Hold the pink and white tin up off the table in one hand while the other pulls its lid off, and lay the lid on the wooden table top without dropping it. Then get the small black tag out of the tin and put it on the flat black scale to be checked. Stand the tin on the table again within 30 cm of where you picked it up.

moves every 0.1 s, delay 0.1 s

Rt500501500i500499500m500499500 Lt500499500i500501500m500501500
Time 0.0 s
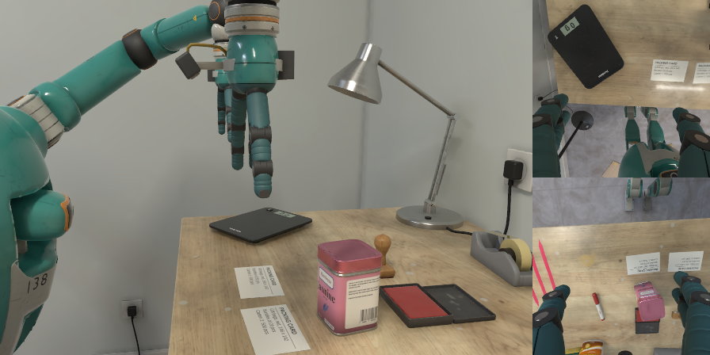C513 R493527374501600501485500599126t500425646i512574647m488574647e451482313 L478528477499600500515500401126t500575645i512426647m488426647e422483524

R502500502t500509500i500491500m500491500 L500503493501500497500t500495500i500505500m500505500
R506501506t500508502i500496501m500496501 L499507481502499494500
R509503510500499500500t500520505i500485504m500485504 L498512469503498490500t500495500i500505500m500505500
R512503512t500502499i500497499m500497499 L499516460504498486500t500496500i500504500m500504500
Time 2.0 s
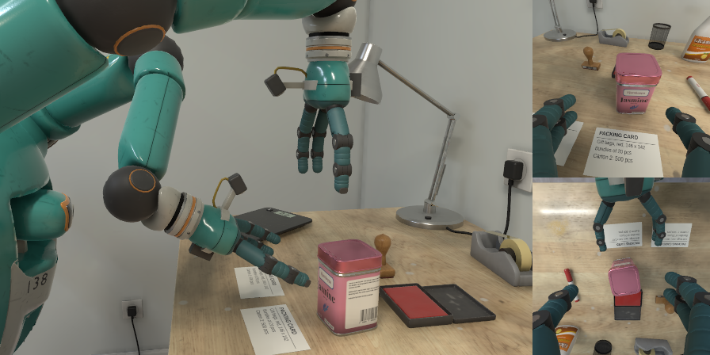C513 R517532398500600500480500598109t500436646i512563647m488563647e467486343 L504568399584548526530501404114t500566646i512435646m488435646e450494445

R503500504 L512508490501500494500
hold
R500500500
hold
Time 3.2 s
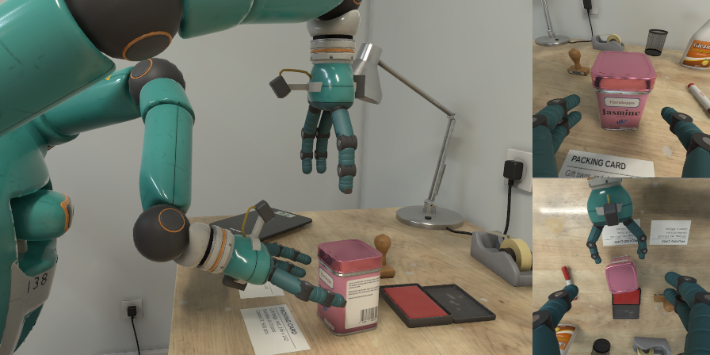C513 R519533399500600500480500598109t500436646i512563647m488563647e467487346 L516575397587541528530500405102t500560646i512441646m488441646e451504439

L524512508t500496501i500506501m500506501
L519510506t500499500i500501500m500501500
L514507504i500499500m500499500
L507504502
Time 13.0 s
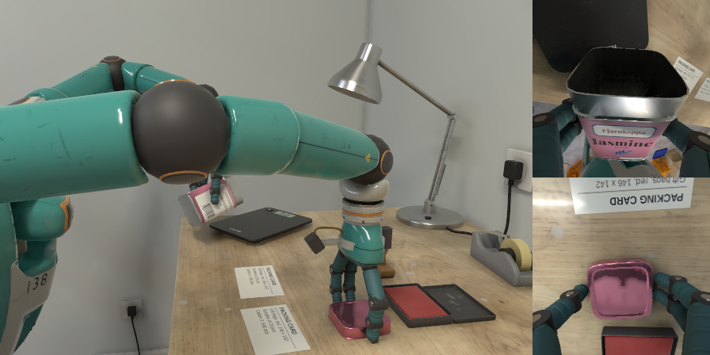C513 R532587399500600500478500598082t500449645i512549647m488549647e477514350 L464567484504593464547466418067t500544645i512460646m488460646e399497543

R501480500i500506500m500508500 L507509504489500515500
R500469500m500502500 L506509504489500515500e526505492
R499463499m500499500 L507509504490500514500
R500461499m500499500e496480502 L507505504491500512500
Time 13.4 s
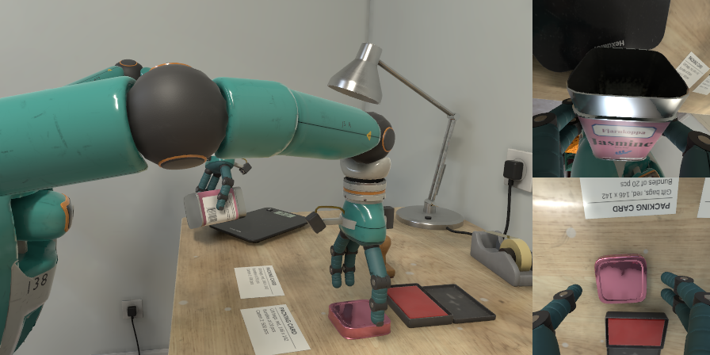C513 R532579399500600500478500598100t500441645i512558647m488559647e476511350 L466571486483585449555465424067t500544645i512460646m488460646e409500540

R501465498e496481504 L506502504492500511500
R500472499 L505499504494500509500
R500481499 L504498503496500506500
R500490499 L503497502497500504500
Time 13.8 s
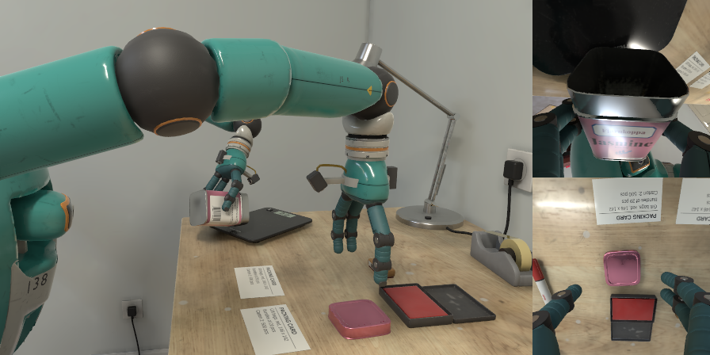C513 R532563399500600500478500598100t500441645i512558647m488558647e474503351 L469572488469573439561466428067t500544645i512460646m488460646e418503537

L502498501497500504500
L501498501497500504500
R500500500 L502498502498500503500
L502498502498500503500
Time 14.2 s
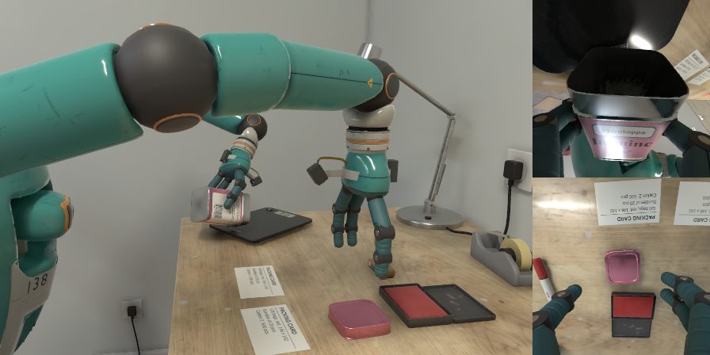C513 R532562399500600500478500598100t500441645i512558647m488558647e474502351 L470571488465569436563467430067t500544645i512460646m488460646e421505536

L502498501498500503500
R500500500 L502499502498500503500
L502499502497500504500
L502499501497500504500
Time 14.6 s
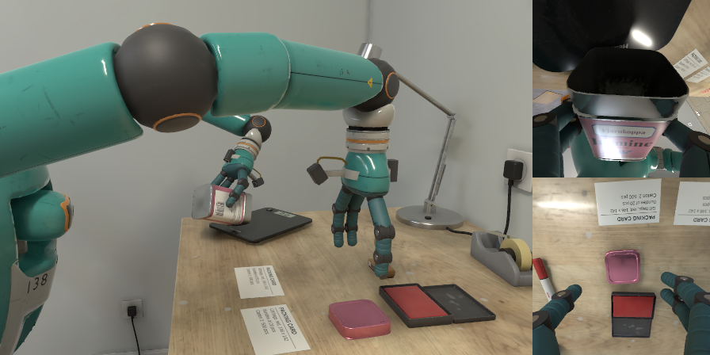C513 R532561398500600500478500598100t500441645i512558647m488558647e474502351 L471571489462565434564468431067t500544645i512460646m488460646e423506535

L502498501498500503500
L502498502498500503500
L502498502497500503500
L502499502497500503500
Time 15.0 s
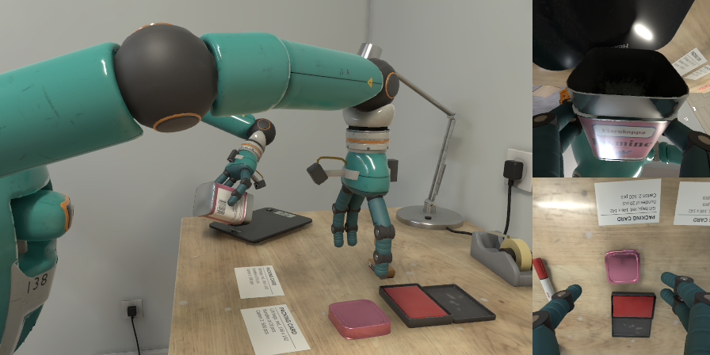C513 R532561398500600500478500598100t500441645i512558647m488558647e474502351 L472570489459560432566468432067t500544645i512460646m488460646e426508534

L503499501498500503500
L502499501498500504500
L502498501498500503500
hold
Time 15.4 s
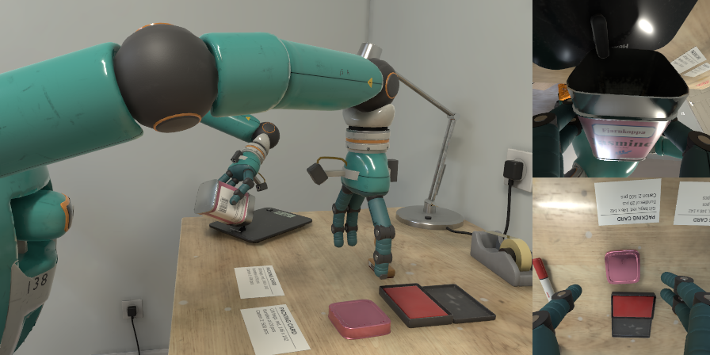C513 R532562399500600500478500598100t500441645i512558647m488558647e474502351 L473570490456556430568469433067t500544645i512460646m488460646e428511532

hold
L500500500
hold
L500498500
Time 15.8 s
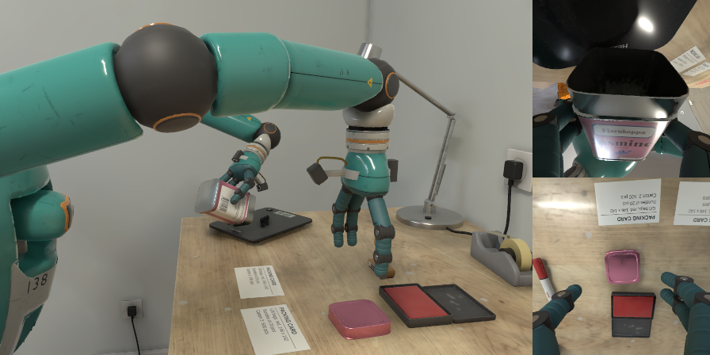C513 R532562398500600500478500598100t500441645i512558647m488558647e474502351 L473569490455555429568469433067t500544645i512460646m488460646e429511532

L502490498502500498500
L505482495504500495500
L509483491507499490500
L512491488509499487500e493480499
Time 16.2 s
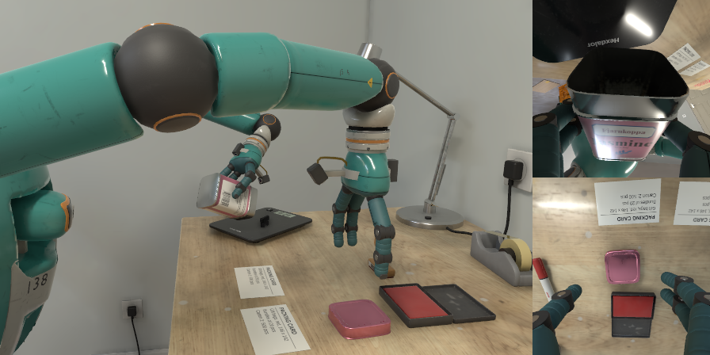C513 R532562399500600500478500598100t500441645i512558647m488558647e474502351 L474566489457559431567469432067t500544645i512460646m488460646e428508532

L514496487510499485500
L515500486511499485500
L514500487512498485500
L514501487512498485500
